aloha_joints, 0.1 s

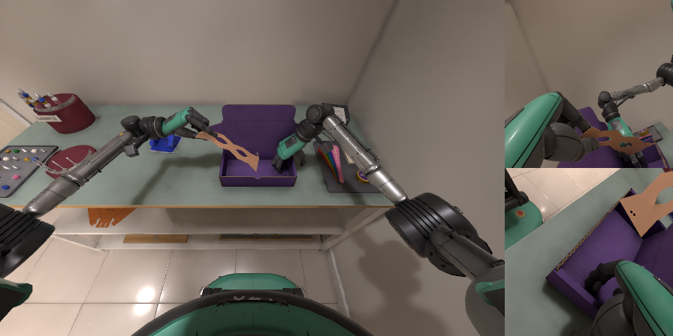R joints 47 25 -38 79 61 -92 -67, 516 -144 808, 4 -27 -96, -11 96 -27, 67, tips 15 6 125, 24 88 125, 7 88 125, -10 40 68, -21 39 59. L joints 45 44 -43 75 -28 71 91, 510 121 966, -3 -85 -53, -11 53 -84, 0, tips 14 -40 125, 16 -53 126, 6 -45 63, -10 -43 56, -22 -42 51. Torso joints 257. Base. Head 0 46. Camera 126 0 1303, 61 0 -79, 0 -100 0
[0.791, 0.776, -0.751, 1.305, -0.488, 1.241, 1.589, 0.00, 0.014, -0.040, 0.125, 0.016, -0.053, 0.126, 0.006, -0.045, 0.063, -0.010, -0.043, 0.056, -0.022, -0.042, 0.051, 0.822, 0.432, -0.659, 1.380, 1.063, -1.606, -1.161, 0.70, 0.015, 0.006, 0.125, 0.024, 0.088, 0.125, 0.007, 0.088, 0.125, -0.010, 0.040, 0.068, -0.021, 0.039, 0.059, 0.257, 0.000, 0.000, 0.000, 0.001, 0.802]

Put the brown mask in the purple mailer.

[0.792, 0.775, -0.751, 1.304, -0.488, 1.242, 1.589, 0.00, 0.017, -0.061, 0.117, 0.020, -0.032, 0.117, 0.006, -0.044, 0.063, -0.010, -0.043, 0.056, -0.021, -0.042, 0.050, 0.825, 0.431, -0.661, 1.380, 1.061, -1.609, -1.157, 0.74, 0.016, 0.006, 0.125, 0.025, 0.096, 0.125, 0.007, 0.088, 0.125, -0.010, 0.040, 0.067, -0.021, 0.039, 0.060, 0.257, 0.000, 0.000, 0.000, 0.001, 0.801]
